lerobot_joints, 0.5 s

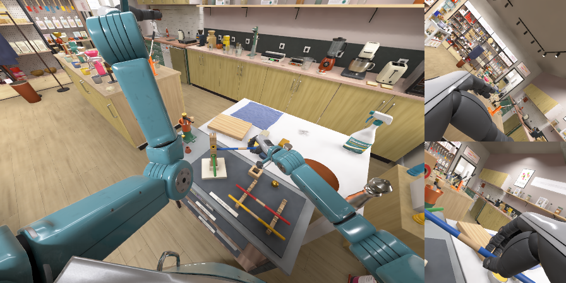R joints 32 26 -40 87 18 -32 36, 595 -118 175, 40 32 -86, 87 16 47, 6, tips 15 36 124, 23 57 125, 6 57 125. L joints 56 -20 5 116 -43 -71 86, 569 267 656, 99 -15 5, -15 -99 0, 96, tips 15 12 123, 21 -106 124, 4 -106 125. Torso joints 511. Base. Camera 102 10 672, 72 9 -69, 13 -99 0
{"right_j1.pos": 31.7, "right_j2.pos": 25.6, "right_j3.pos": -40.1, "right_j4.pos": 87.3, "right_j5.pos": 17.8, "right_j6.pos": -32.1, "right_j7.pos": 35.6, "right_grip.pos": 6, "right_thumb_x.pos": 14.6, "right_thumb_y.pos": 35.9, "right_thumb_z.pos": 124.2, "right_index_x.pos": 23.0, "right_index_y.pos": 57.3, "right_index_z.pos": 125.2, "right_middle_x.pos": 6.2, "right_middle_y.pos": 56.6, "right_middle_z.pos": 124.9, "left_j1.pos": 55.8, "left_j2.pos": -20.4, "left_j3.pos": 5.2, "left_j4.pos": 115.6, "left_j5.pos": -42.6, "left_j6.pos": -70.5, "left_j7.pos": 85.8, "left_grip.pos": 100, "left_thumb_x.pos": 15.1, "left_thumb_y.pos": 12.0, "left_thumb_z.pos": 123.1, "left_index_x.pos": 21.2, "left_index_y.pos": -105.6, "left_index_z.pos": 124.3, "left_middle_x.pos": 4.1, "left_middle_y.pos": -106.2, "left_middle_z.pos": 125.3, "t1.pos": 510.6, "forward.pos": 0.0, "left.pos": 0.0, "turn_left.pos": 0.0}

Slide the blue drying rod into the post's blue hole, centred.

{"right_j1.pos": 32.3, "right_j2.pos": 16.5, "right_j3.pos": -41.8, "right_j4.pos": 87.6, "right_j5.pos": 7.6, "right_j6.pos": -38.9, "right_j7.pos": 37.4, "right_grip.pos": 0, "right_thumb_x.pos": 15.4, "right_thumb_y.pos": 47.5, "right_thumb_z.pos": 120.7, "right_index_x.pos": 22.0, "right_index_y.pos": 50.9, "right_index_z.pos": 123.1, "right_middle_x.pos": 5.9, "right_middle_y.pos": 51.0, "right_middle_z.pos": 122.2, "left_j1.pos": 55.9, "left_j2.pos": -20.3, "left_j3.pos": 5.3, "left_j4.pos": 115.7, "left_j5.pos": -42.4, "left_j6.pos": -70.6, "left_j7.pos": 85.7, "left_grip.pos": 100, "left_thumb_x.pos": 15.1, "left_thumb_y.pos": 11.9, "left_thumb_z.pos": 123.1, "left_index_x.pos": 21.2, "left_index_y.pos": -105.6, "left_index_z.pos": 124.3, "left_middle_x.pos": 4.1, "left_middle_y.pos": -106.1, "left_middle_z.pos": 125.3, "t1.pos": 510.1, "forward.pos": -0.2, "left.pos": 0.0, "turn_left.pos": 0.0}
